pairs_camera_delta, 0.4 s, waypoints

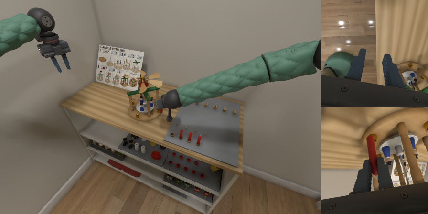R 7 -10 835, -25 12 96, -93 23 -27, 12. L -485 -195 722, 0 76 65, 63 -50 59, 31. Base. Head 11 40. Camera 641, 0 -76 -65

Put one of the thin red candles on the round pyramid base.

R: position x=-18 y=-22 z=+38 rotation rx=+0.2 ry=-11.0 rz=-9.2 grip=-12 | L: position x=-1 y=+0 z=+0 | base forward=+0 left=+0 turn_left=+0.0
